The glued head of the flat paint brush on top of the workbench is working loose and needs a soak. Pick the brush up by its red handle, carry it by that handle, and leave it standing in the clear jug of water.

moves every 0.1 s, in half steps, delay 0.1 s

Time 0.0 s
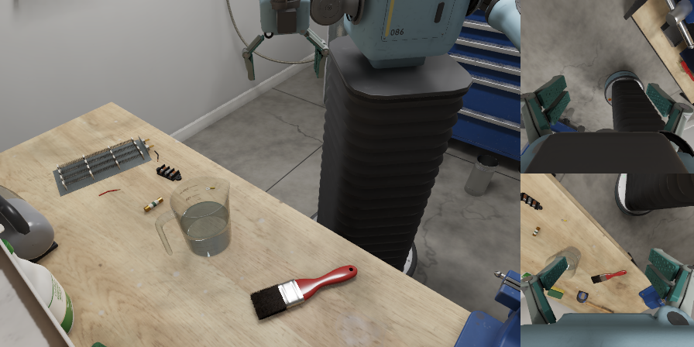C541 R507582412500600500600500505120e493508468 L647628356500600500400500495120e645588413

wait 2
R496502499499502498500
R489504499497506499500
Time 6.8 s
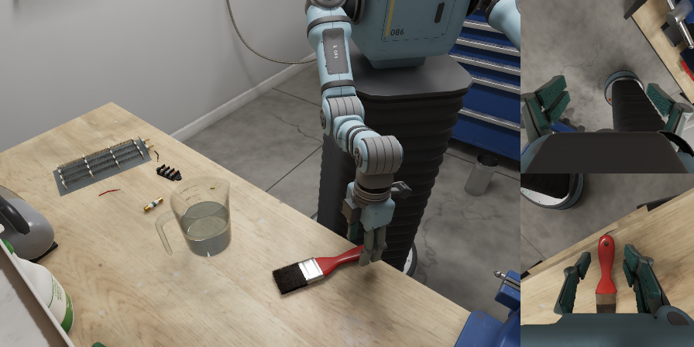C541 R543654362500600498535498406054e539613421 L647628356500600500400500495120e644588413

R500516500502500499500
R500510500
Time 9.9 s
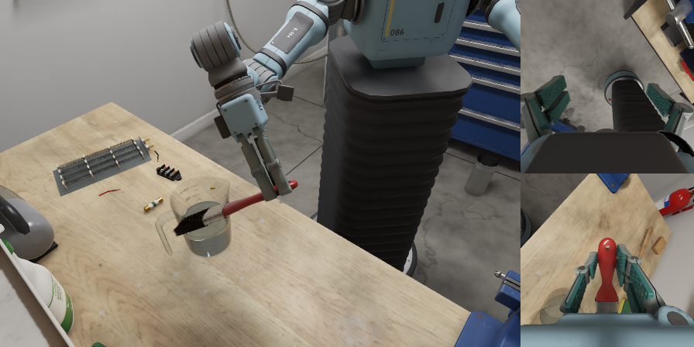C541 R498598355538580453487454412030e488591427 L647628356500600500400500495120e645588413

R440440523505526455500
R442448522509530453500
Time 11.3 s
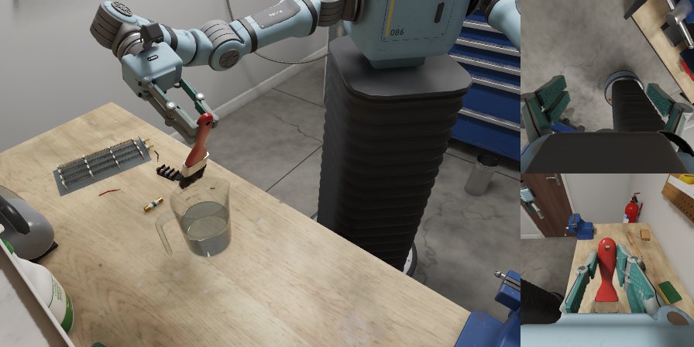C541 R471577366563546437429500430030e473576441 L647628356500600500400500495120e645588413

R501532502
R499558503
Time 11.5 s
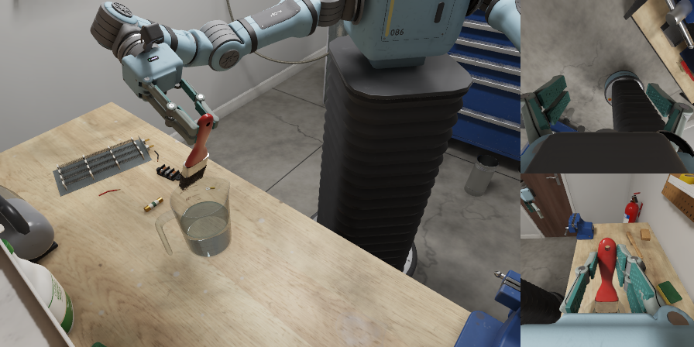C541 R471578366563546437429500430030e473577441 L647628356500600500400500495120e645588413

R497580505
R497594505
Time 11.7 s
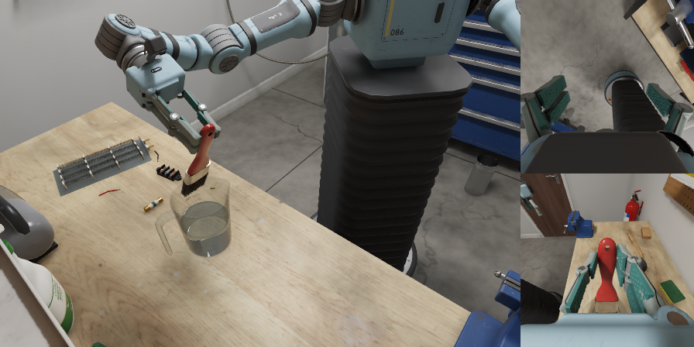C541 R471584366563545437429500429030e472580444 L647628356500600500400500495120e645588413

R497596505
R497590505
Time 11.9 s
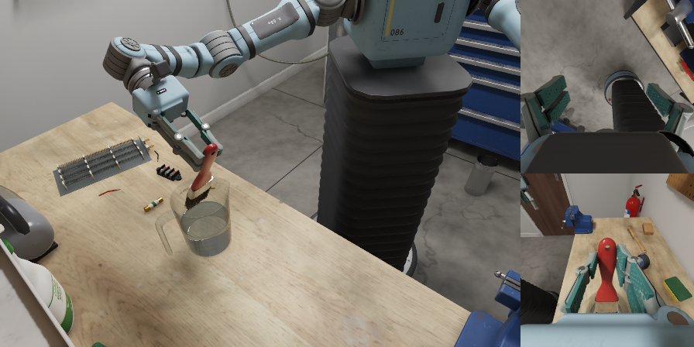C541 R470594366563545437429500429030e471585447 L647628356500600500400500495120e645588413

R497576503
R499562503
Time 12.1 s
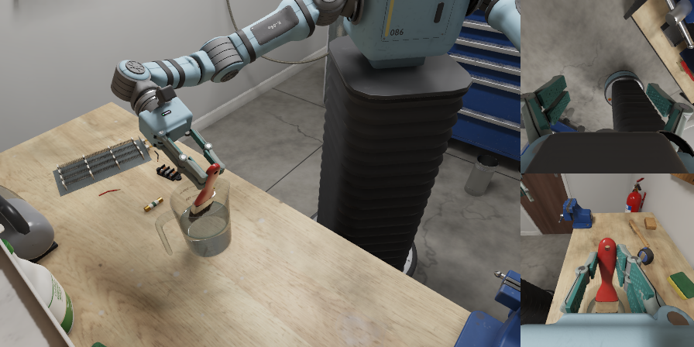C541 R470604366563545437429500429030e471589449 L647627356500600500400500495120e645588413

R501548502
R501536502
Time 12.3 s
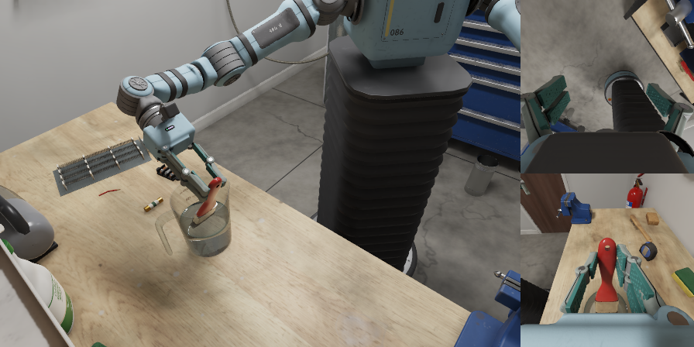C541 R470611367563545437429500429030e472591449 L647628356500600500400500495120e645588413

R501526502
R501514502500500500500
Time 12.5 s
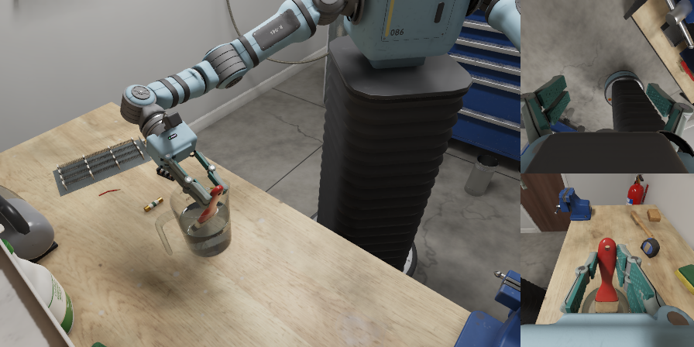C541 R470616367563545437429500429030e473592449 L647628356500600500400500495120e645588413

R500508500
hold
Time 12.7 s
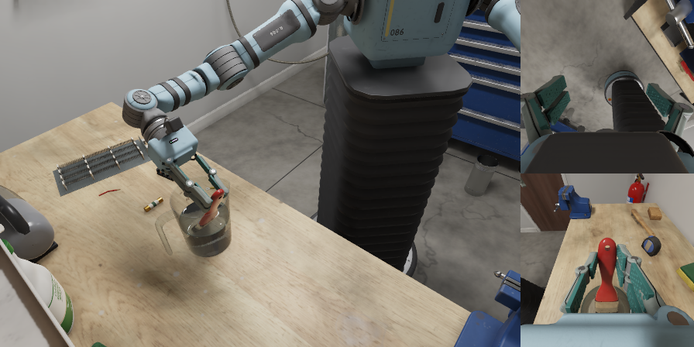C541 R470618367563545437429500429030e473593449 L647628356500600500400500495120e645588413

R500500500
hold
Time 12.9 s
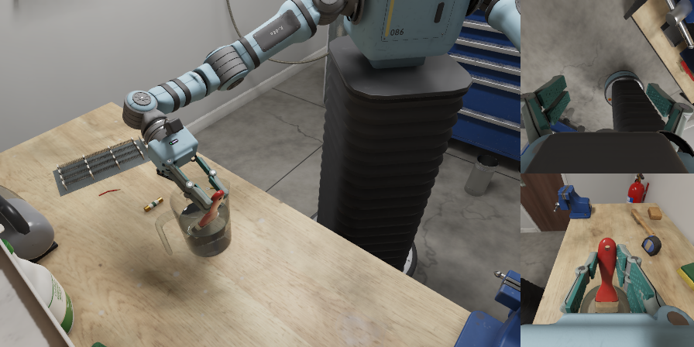C541 R470618367563545437429500429030e473593448 L647628356500600500400500495120e645588413

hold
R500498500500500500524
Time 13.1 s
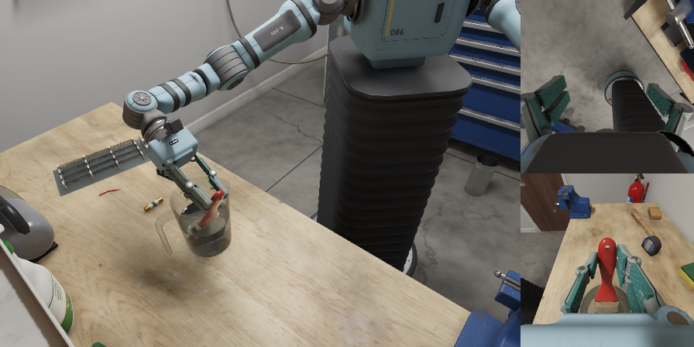C541 R470618367563545437429500429030e473593448 L647628356500600500400500495120e645588413

hold
R501500502
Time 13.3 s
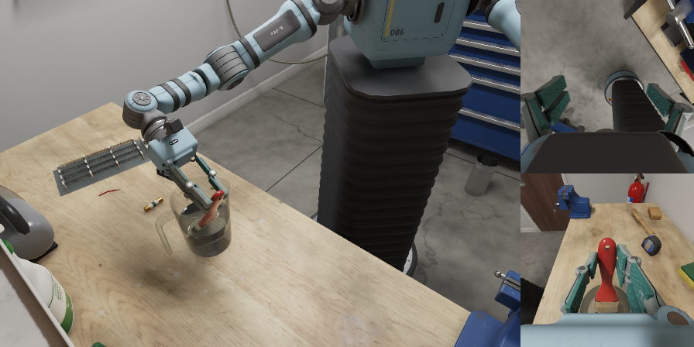C541 R470618367563545437429500429031e473593448 L647628356500600500400500495120e645588413

hold
hold
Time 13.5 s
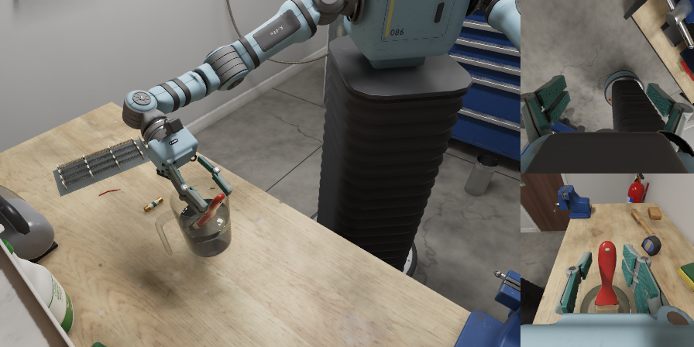C541 R470618367563545437429500429054e473593449 L647628356500600500400500495120e645588413

hold
R495494504499500498500
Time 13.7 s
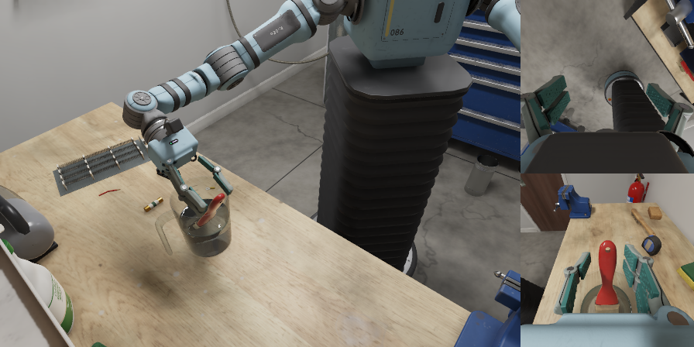C541 R470618367563545437429500429054e473593449 L647628356500600500400500495120e645588413

R485484513497500497500
R475470527492500494540
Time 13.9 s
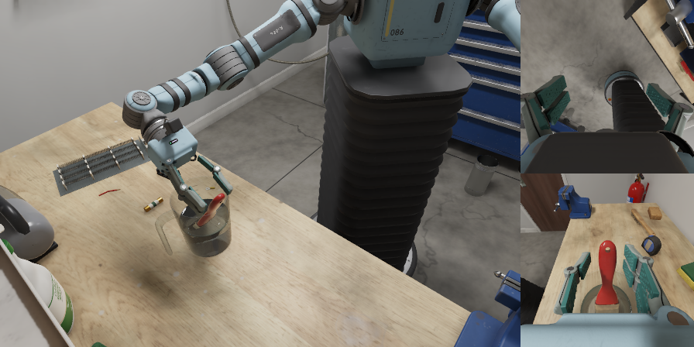C541 R469618367563545437429500429054e473593448 L647628356500600500400500495120e645588413

R466454538488500489540
R459438544487500485540
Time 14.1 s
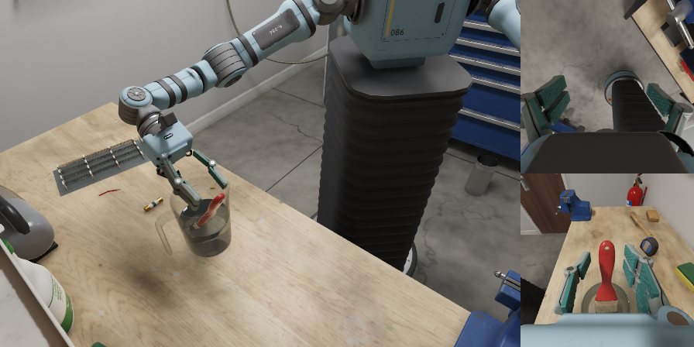C541 R467615370564542436429500429058e472591450 L647628356500600500400500495120e645588413

R460432542487498485540
R468436533488498489529
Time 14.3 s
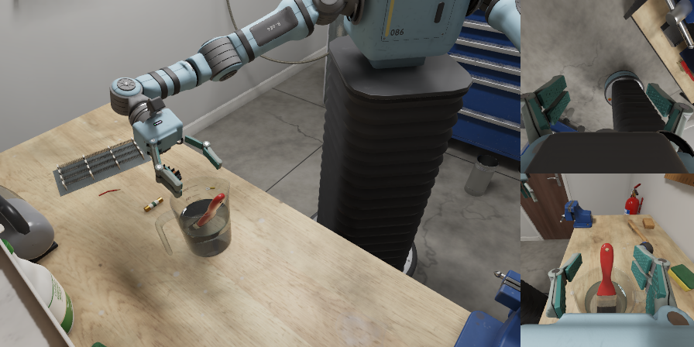C541 R462608375566535433429500430091e470588452 L647628356500600500400500495120e645588413

R480450523491500490500
R490468514
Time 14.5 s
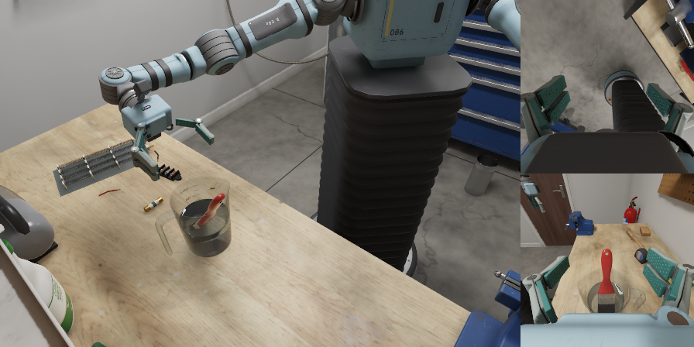C541 R458601378567529432429500429119e469584451 L647627356500600500400500495120e645588413

hold
R501498502499498498500
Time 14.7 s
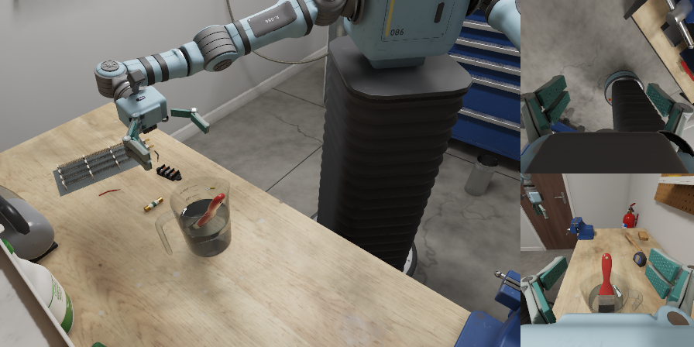C541 R456597380568526431429500430120e468582452 L647628356500600500400500495120e645588413

hold
hold
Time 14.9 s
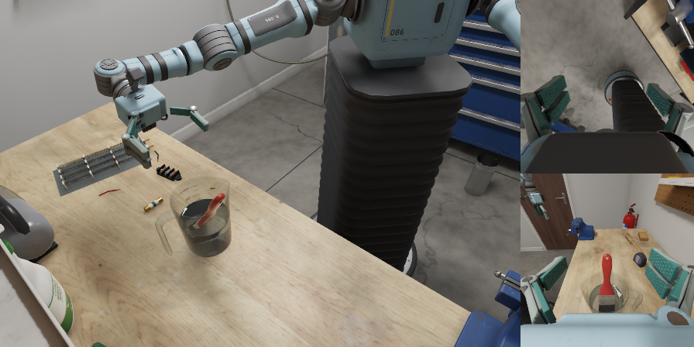C541 R456597380568526432429500429120e468581451 L647628356500600500400500495120e645588413

hold
hold
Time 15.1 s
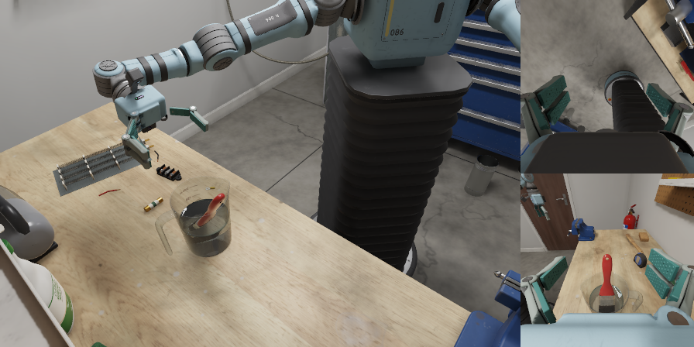C541 R456597380569526432429500429120e469581450 L647628356500600500400500495120e645588413

hold
hold
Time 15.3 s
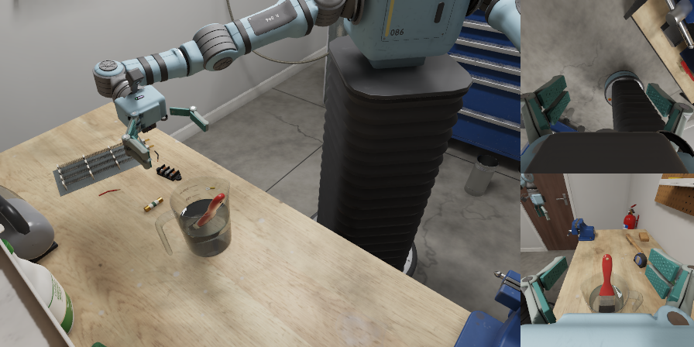C541 R456597380569526432429500429120e469581450 L647628356500600500400500495120e645588413

hold
hold
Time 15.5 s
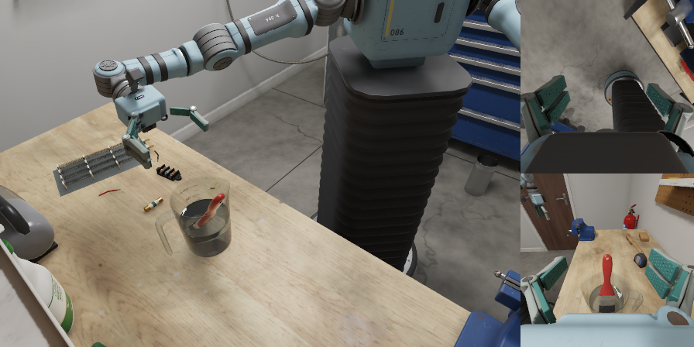C541 R456597380569526432429500429120e469581450 L647628356500600500400500495120e645588413

hold
hold
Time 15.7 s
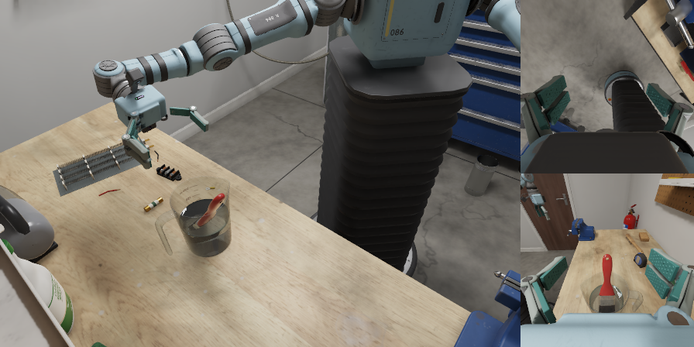C541 R456597380569526432429500429120e469581450 L647628356500600500400500495120e645588413

hold
hold
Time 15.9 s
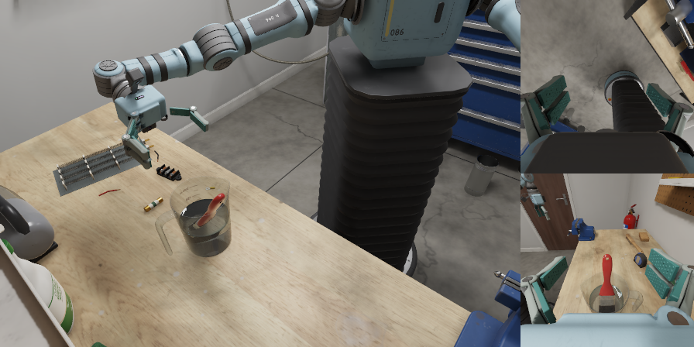C541 R456597380569526432429500429120e469581450 L647628356500600500400500495120e645588413

hold
hold
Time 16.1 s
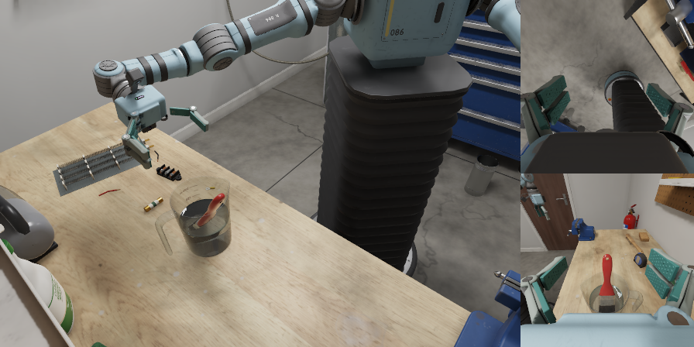C541 R456597380569526432429500429120e469581450 L647628356500600500400500495120e645588413

done
